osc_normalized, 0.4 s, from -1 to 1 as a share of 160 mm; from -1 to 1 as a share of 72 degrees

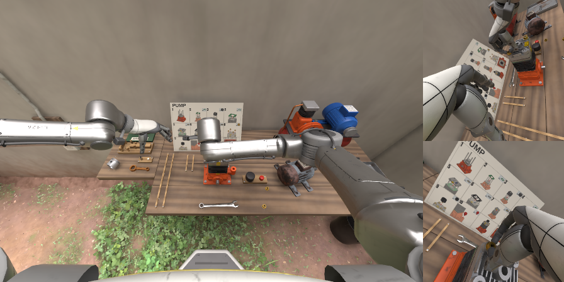R 588 2 218, -5 -6 -100, 99 -10 -4, 1, tips 18 39 121, 18 65 125, 7 48 68, -12 46 60. L 548 234 280, 0 0 -100, -62 79 0, 104, tips 9 10 133, 25 -111 135, 7 -113 136, -11 -113 132. Base. Head 0 49. Camera 134 1 782, 66 0 -75, 0 -100 0

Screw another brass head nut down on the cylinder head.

[0.002, 0.003, 0.020, -0.010, 0.013, 0.052, 0.94, 0.000, -0.069, 0.019, -0.016, 0.090, 0.041, 0.000, 0.000, 0.000, 0.000, 0.000, 0.000, 0.000, 0.003, -0.001, 0.000, 0.000, 0.000, -0.99, 0.000, 0.000, 0.000, 0.000, 0.000, 0.000, 0.000, 0.000, 0.000, 0.000, 0.000, 0.000, 0.000, 0.001, 0.001, 0.000, 0.000]
